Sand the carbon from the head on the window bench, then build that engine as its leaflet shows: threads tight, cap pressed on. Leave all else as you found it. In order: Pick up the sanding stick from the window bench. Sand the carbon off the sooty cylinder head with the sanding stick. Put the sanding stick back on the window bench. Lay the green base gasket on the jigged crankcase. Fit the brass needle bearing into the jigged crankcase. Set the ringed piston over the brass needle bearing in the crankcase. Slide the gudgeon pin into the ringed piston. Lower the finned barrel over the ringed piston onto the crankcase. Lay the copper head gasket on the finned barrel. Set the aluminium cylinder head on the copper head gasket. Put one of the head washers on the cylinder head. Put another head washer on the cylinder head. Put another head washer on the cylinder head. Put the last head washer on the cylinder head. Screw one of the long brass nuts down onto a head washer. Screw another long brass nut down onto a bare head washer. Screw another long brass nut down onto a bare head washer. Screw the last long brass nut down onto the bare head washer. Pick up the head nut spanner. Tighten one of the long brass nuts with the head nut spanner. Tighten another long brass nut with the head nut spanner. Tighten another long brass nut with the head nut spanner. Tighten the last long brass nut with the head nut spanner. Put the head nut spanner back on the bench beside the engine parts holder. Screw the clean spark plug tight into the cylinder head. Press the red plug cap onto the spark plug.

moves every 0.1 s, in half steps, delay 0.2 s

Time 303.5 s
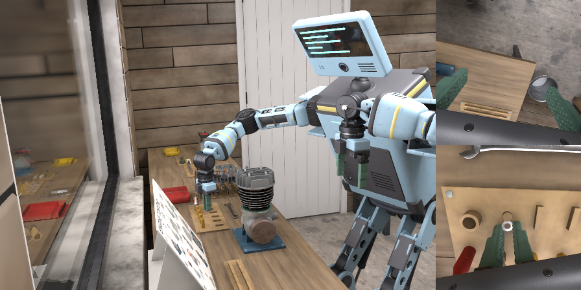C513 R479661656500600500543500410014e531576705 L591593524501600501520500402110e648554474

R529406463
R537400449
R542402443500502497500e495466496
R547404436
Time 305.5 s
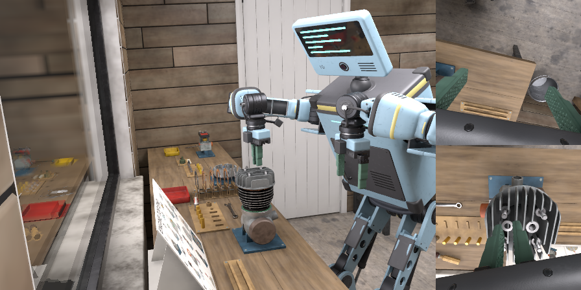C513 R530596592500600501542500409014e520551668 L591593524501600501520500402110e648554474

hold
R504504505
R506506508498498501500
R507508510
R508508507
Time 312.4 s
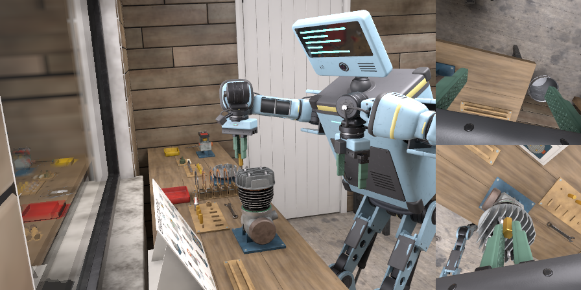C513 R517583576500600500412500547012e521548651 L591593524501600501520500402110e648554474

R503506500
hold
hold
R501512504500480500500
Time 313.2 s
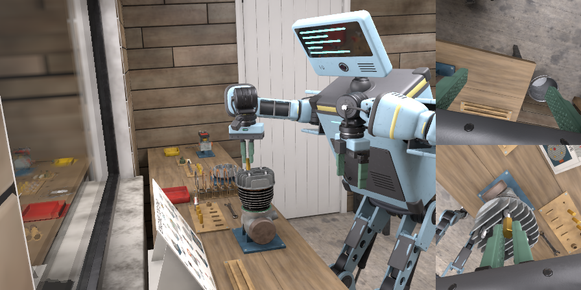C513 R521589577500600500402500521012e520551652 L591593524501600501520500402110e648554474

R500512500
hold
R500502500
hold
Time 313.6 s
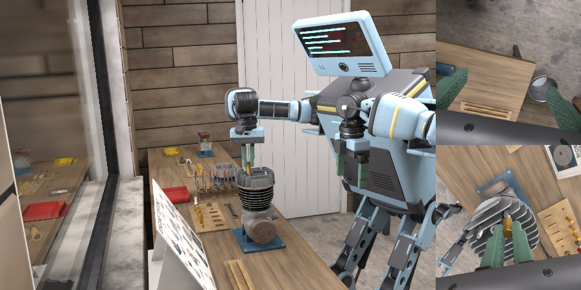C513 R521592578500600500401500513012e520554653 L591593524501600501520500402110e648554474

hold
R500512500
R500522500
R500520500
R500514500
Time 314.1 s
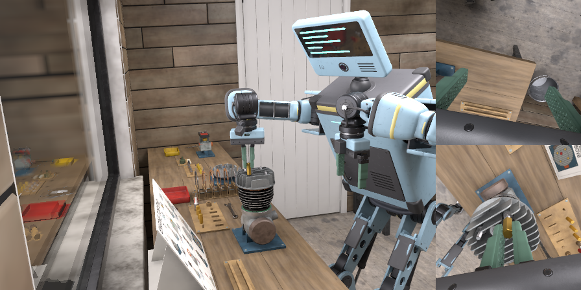C513 R521593578500600500401500513012e520554653 L591593524501600501520500402110e648554474

R501508502
R500504500500506500500
R500502500500546500500e501492504
R500502500500588500500
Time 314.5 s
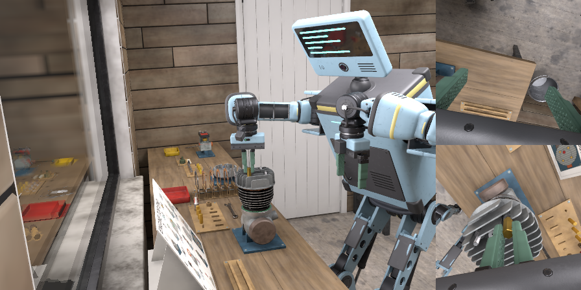C513 R522597578500600500401500513012e519556654 L591593524501600501520500402110e648554474

R500502500500606500500
R500502500500608500500e500494500
R500502500500608500500
R500502500500610500500
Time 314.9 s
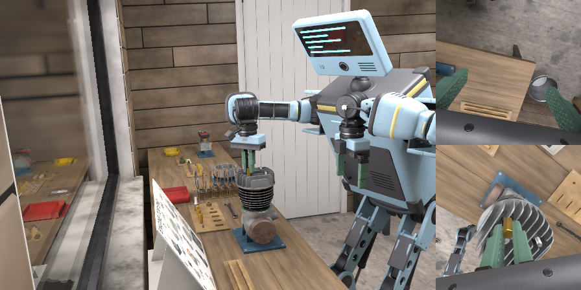C513 R522597578500600500422500563012e519555654 L591593524501600501520500402110e648554474

R500502500500608500500e501490502
R500502500500610500500
R501502502500610500500
R501502502502610499500e501492504
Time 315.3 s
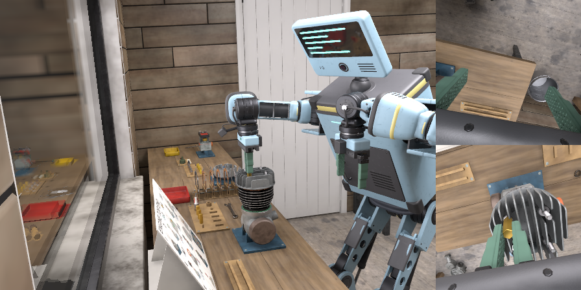C513 R522597578500600500493500600012e520553654 L591593524501600501520500402110e648554474

R501502502502610499500
R501502502502608499500
R501502502502608499500e501490502
R501502502502610499500
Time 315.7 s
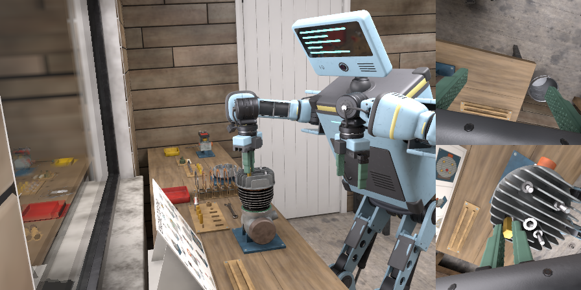C513 R522597577500600499570501572012e520552654 L591593524501600501520500402110e648554474

R501502502502610499500
R501502502502610499500e502490499
R501502502502608499500
R501502502502608499500
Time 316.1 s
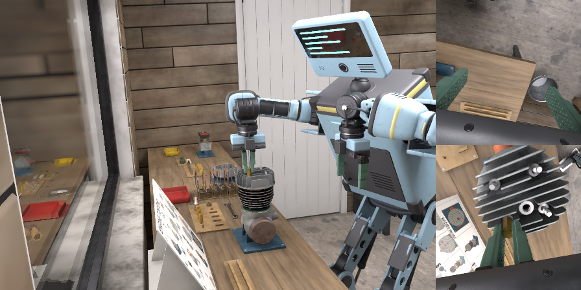C513 R522597577500600499600500497012e520550655 L591593524501600501520500402110e648554474

R501502502502610499500e501488502
R501502502502610499500
R503502500500608500500
R502502499500608500500e503490500
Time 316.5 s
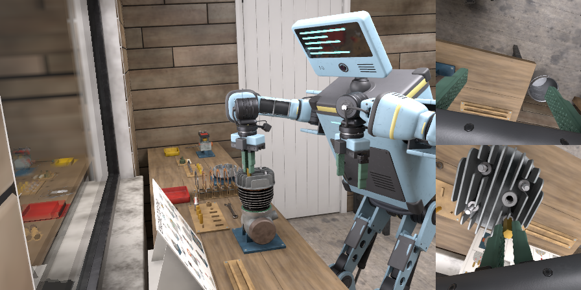C513 R521597578499600500565500424012e520547655 L591593524501600501520500402110e648554474

R500502500500608497500
R500502500500610500500e503488500
R500502500500610500500
R500502500500608500500e504484502
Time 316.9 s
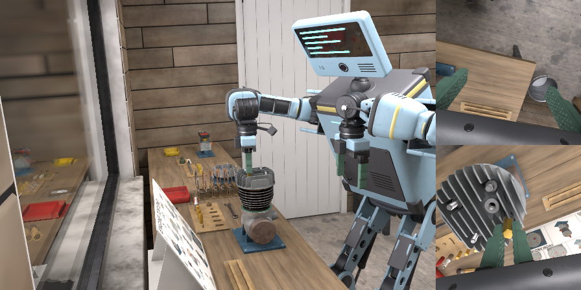C513 R521597578500600500488500401012e521545655 L591593524501600501520500402110e648554474

R500502500500608500500
R500502500500600500500
R500502500500564500500
Re503490500
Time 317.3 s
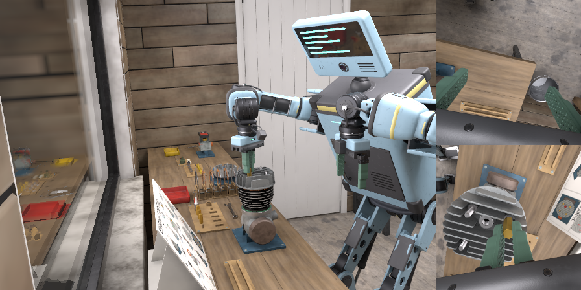C513 R521597578500600500419500442012e522542655 L591593524501600501520500402110e648554474

hold
R500502500500500500500
hold
hold
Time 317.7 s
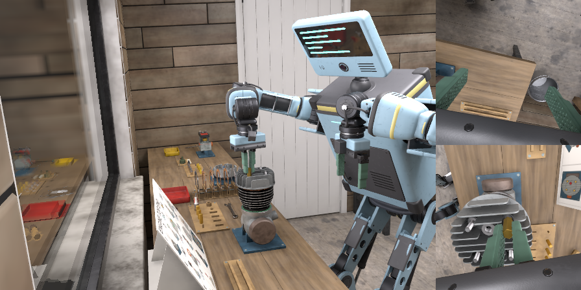C513 R521597578500600500406500467012e522541655 L591593524501600501520500402110e648554474

R500502500500500500510
R500502500500500500509
hold
R499500498500498500500
R500500500500490500500
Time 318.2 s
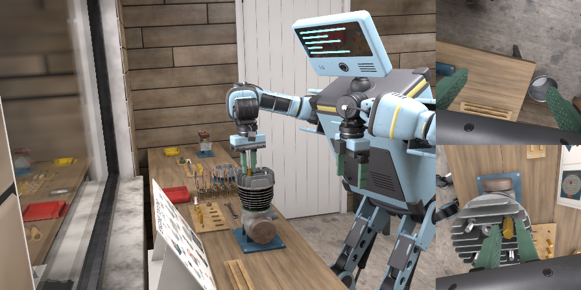C513 R522597578500600500405500468021e522541655 L591593524501600501520500402110e648554474

R500498500500452500500
R500498500500408500500
R500500500500390500500
R500500500500386500500e497512500
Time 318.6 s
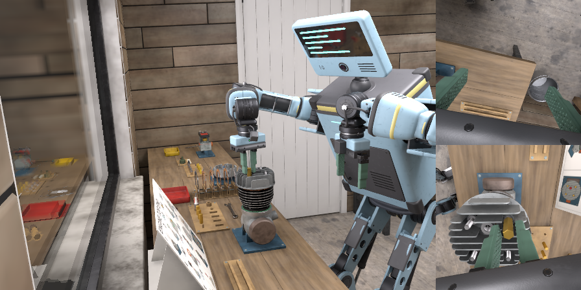C513 R522597578500600500412500453021e522541655 L591593524501600501520500402110e648554474

R500500500500384500500
R500500500500386500500e498510497
R500500500500386500500
R500500500500386500500
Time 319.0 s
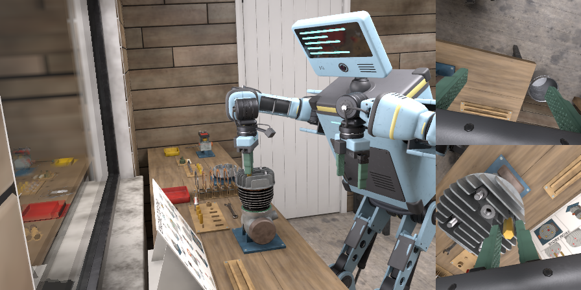C513 R522597578500600500478500402021e521545655 L591593524501600501520500402110e648554474

R500502500500384500500e497510500
R500500500500386500500
R500498500500386500500
R500500500500384500500e499506498
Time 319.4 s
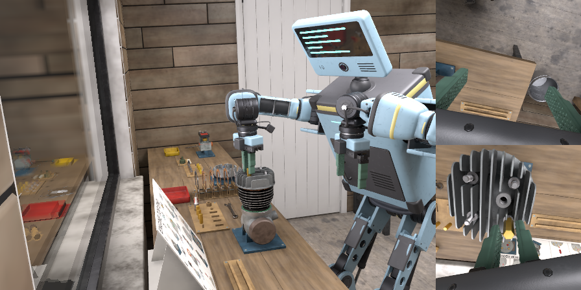C513 R521597578500600500560500420021e520548655 L591593524501600501520500402110e648554474

R500502500500386500500
R500500500500386500500
R500500500500386500500
R500500500500384500500e499508498
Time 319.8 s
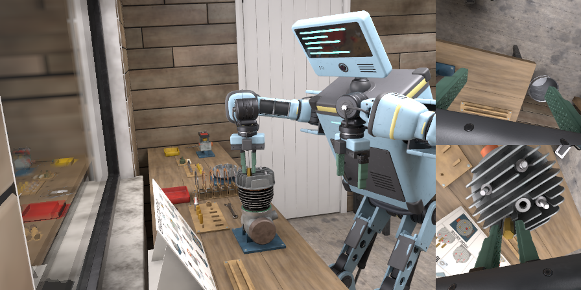C513 R522597578500600500600500495021e520550655 L591593524501600501520500402110e648554474

R500500500500386500500
R500500500500386500500e500502500
R500500500500384500500
R500498500500384500500
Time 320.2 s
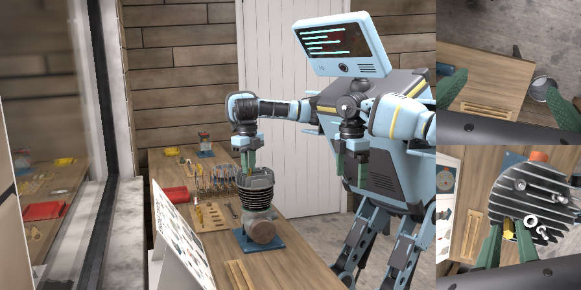C513 R522597578500600500568500573021e520552654 L591593524501600501520500402110e648554474

R500502500500386500500
R502500499500386500500e500504503
R502500499500384500500
R500498500500394500500
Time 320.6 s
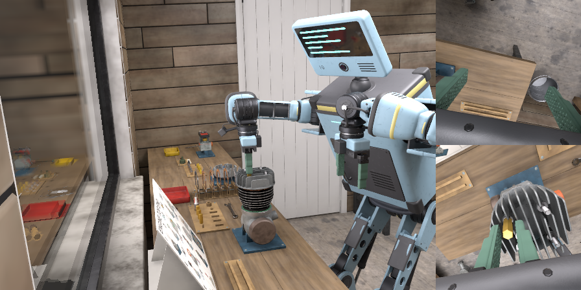C513 R521597578500600500488500599021e520554654 L591593524501600501520500402110e648554474

R500500500500434500500
hold
hold
R500500500499500498500
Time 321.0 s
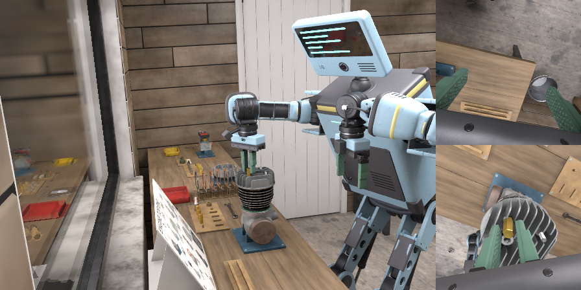C513 R522597578500600500425500567021e519555654 L591593524501600501520500402110e648554474

hold
hold
R500500500500500500479
hold
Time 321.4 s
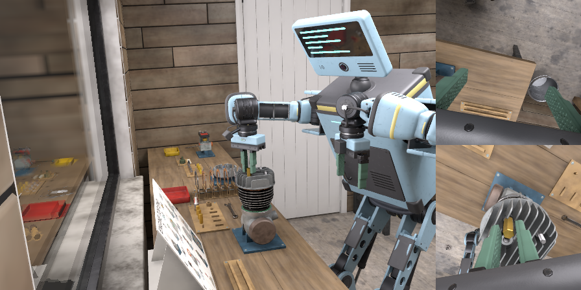C513 R522597578500600500424500565021e519555654 L591593524501600501520500402110e648554474

hold
hold
R500500500500508500500
R500500500500548500500e501490504
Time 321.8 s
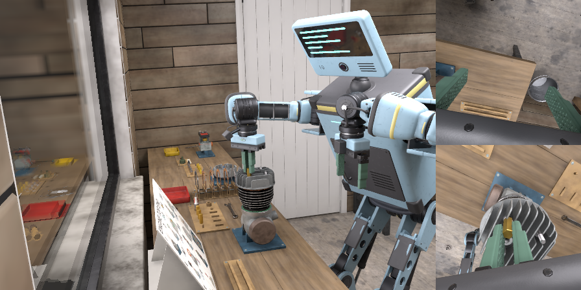C513 R522597578500600500424500565012e519555654 L591593524501600501520500402110e648554474

R500500500501592502500
R500500500501612502500
R500500500500614500500e500492497
R500500500500614500500
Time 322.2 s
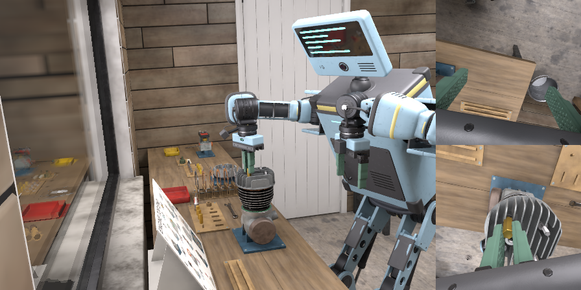C513 R522597578500600500452500588012e520554654 L591593524501600501520500402110e648554474

R500500500500614500500e501490502
R500500500502616499500
R500500500502616499500
R500500500500614500500e501488502
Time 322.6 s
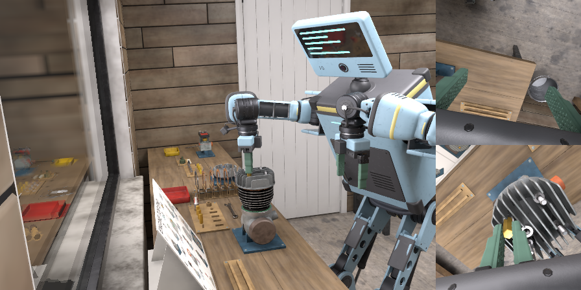C513 R522597578500600499536501593012e520553654 L591593524501600501520500402110e648554474

R500500500500614500500
R500500500502616499500
R500500500502616499500e502492499
R500500500500614500500
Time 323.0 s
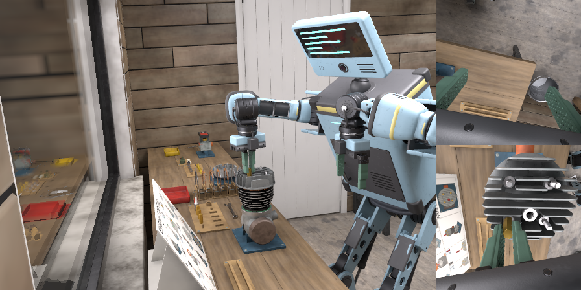C513 R522597578500600499595501532012e520551655 L591593524501600501520500402110e648554474

R501500502500614500500e502488499
R501500502502616499500
R501500502502614499500e502488499
R501500502500614500500
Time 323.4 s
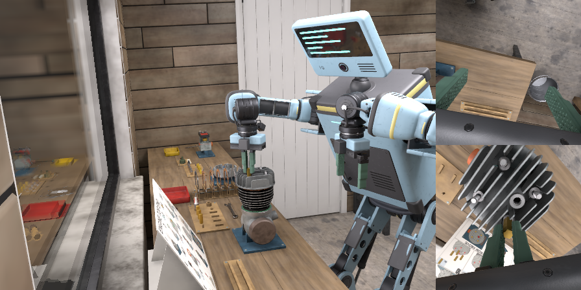C513 R521597578499600499585500448012e520549655 L591593524501600501520500402110e648554474

R500500500500614500500e504484502
R500500500502614499500
R500500500500616500500
R500500500500616500500e504484502
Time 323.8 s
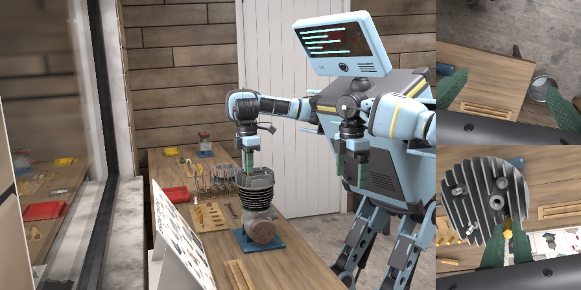C513 R521597578499600500515500401012e521546655 L591593524501600501520500402110e648554474

R500500500500614500500
R500500500500614500500
R500500500500606500500e504484502
R500500500500566500500
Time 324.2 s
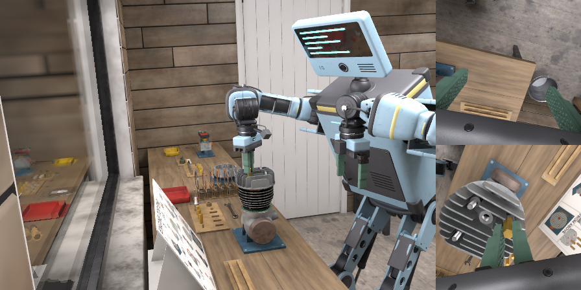C513 R521597578500600500434500425012e521543655 L591593524501600501520500402110e648554474

hold
hold
R500500500500500500500
hold
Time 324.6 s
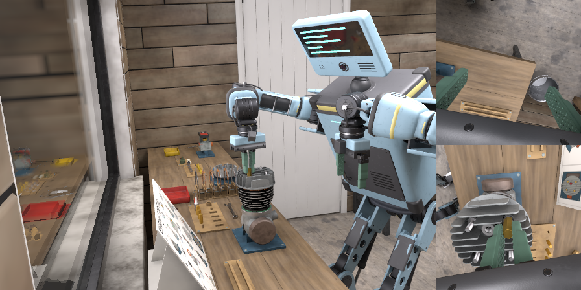C513 R521597578500600500406500467012e522541655 L591593524501600501520500402110e648554474

R500500500500500500510
R500500500500500500509
hold
hold
R500500500500492500500
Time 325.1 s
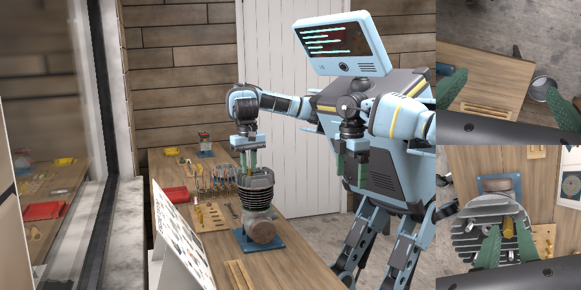C513 R522597578500600500406500467021e522541655 L591593524501600501520500402110e648554474

R500500500500452500500
R500500500500408500500
R500500500500390500500e497512500
R500500500500386500500
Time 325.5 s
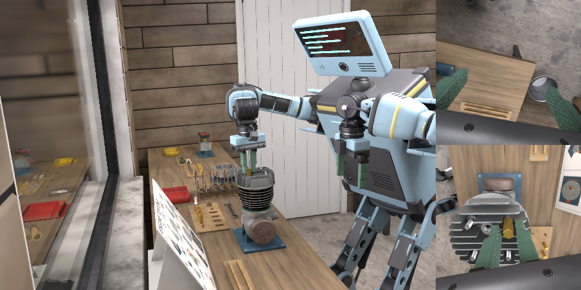C513 R522597578500600500412500453021e522542655 L591593524501600501520500402110e648554474

R500500500500386500500
R500500500500386500500e497512500
R500500500500386500500
R500500500500384500500
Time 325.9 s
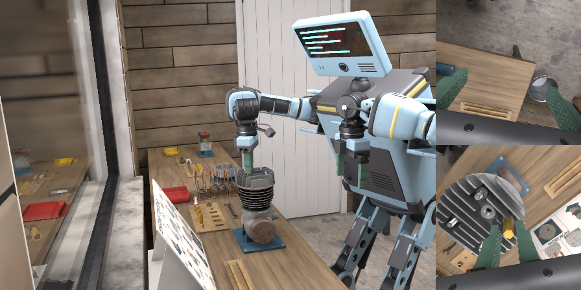C513 R522597578500600500478500402021e521545655 L591593524501600501520500402110e648554474

R500500500500384500500e498512497
R500500500500386500500
R500500500500386500500e499508498
R500500500500386500500
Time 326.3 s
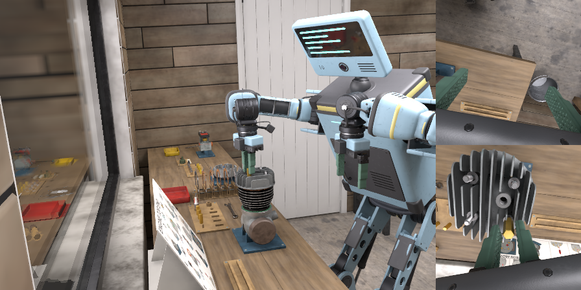C513 R522597578500600500561500420021e520548655 L591593524501600501520500402110e648554474

R500500500500384500500e499508498
R500502500500384500500
R500500500500384500500e499508498
R500500500500386500500
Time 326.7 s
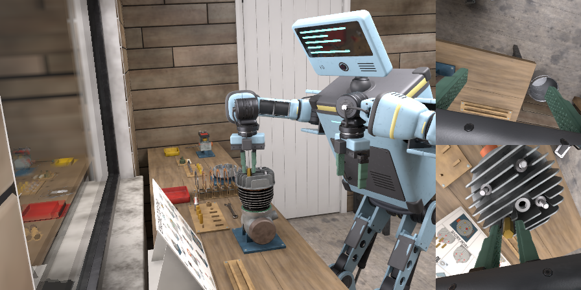C513 R522597578500600500600500495021e520550655 L591593524501600501520500402110e648554474

R500500500500386500500e499508498
R500500500500386500500
R500498500500386500500e500502500
R500498500500386500500
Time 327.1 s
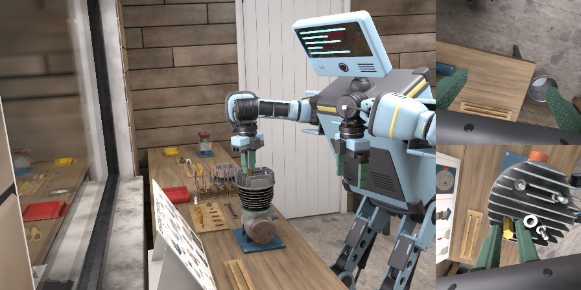C513 R522597578500600500568500573021e520552654 L591593524501600501520500402110e648554474

R500500500500386500500
R500502500500384500500e499510498
R502500499498384501500
R500500500500394500500
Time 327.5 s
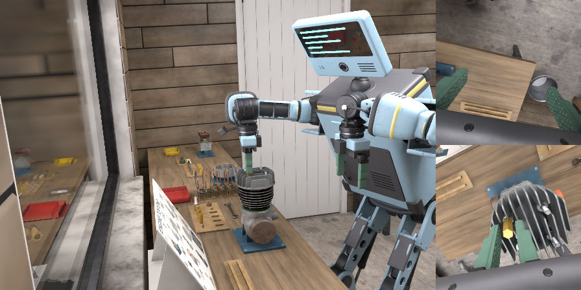C513 R521597578500600500488500599021e520554654 L591593524501600501520500402110e648554474

R500500500500434500500e500500500
hold
hold
hold
